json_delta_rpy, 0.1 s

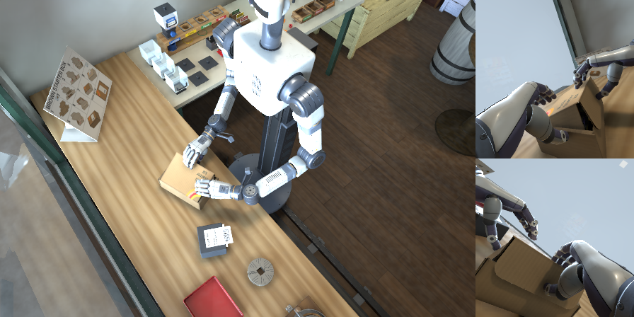R 423 -35 914, 62 18 -76, 74 21 65, 48, tips 14 14 124, 21 77 125, 4 77 125, -13 76 122, -27 73 109. L 443 84 910, 26 -66 -70, -64 43 -64, 74, tips 14 -2 124, 21 -91 126, 4 -91 126, -13 -91 122, -27 -92 108. Base. Camera 759 661 2244, -33 -39 -86, -77 63 2

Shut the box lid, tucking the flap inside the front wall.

{"right": {"position": {"x": 0.2, "y": -0.1, "z": 0.8}, "grip": 0.34, "thumb": {"thumb_x": -0.4, "thumb_y": -1.7, "thumb_z": 0.4}}, "left": {"thumb": {"thumb_x": 1.1, "thumb_y": 0.6, "thumb_z": -0.2}}}
